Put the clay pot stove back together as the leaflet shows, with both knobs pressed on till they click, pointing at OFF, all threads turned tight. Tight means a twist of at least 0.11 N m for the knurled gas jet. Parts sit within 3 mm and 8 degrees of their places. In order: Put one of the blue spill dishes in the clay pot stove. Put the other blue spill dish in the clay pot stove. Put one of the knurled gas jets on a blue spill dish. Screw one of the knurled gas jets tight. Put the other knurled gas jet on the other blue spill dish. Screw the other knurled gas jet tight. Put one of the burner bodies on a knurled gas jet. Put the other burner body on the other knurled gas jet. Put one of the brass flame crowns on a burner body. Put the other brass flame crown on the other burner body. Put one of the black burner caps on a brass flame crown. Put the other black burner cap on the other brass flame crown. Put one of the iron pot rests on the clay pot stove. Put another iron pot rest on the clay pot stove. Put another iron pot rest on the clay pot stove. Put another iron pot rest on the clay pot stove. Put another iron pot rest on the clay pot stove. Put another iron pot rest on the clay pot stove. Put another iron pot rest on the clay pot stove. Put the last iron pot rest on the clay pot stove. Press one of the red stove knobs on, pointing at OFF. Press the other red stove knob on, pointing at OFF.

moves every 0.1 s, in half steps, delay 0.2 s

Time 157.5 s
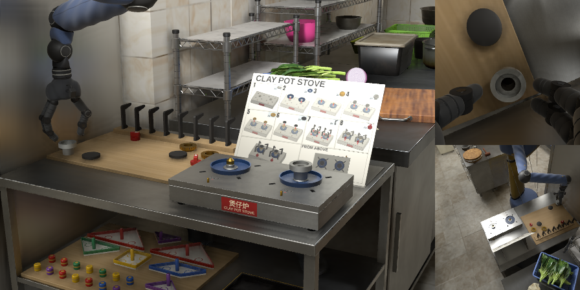C517 R375645770500600500414500449067t500454676i515544678m485544678e444527695

R498516498t500504500i500496500m500496500e497498504
R498534498i500495500e492494511
R498532498t500504500m500496500e493500509
R498520500t500504500i500495500m500495500e495506503
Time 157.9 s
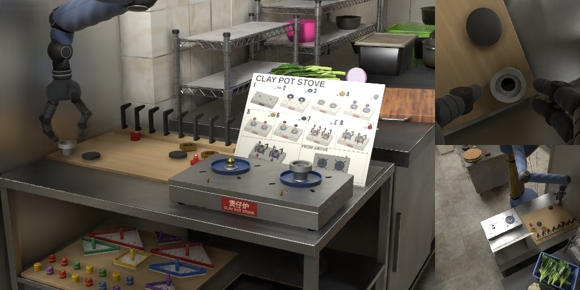C517 R375649770500600499414500449063t500457676i515542678m485542678e443526696

R500510498t500504500i500495500
Rt500504500i500495500m500496500
Rt500504500i500495500m500496500
Rt500504500i500500501m500496500
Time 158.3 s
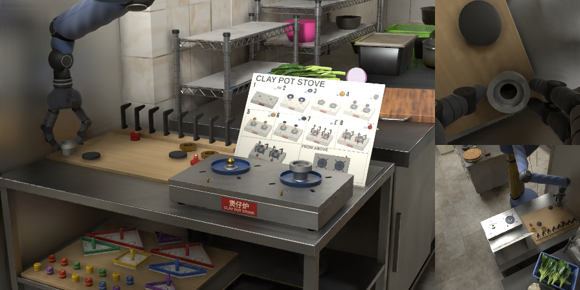C517 R375653770500600500414500449054t500461676i515537678m485538678e443527697

Rt500499500i500499500m500501500
Rt500506499i500494499m500496500
Rt500514497i500487497m500490498
Rt500520495i500484496m500484497
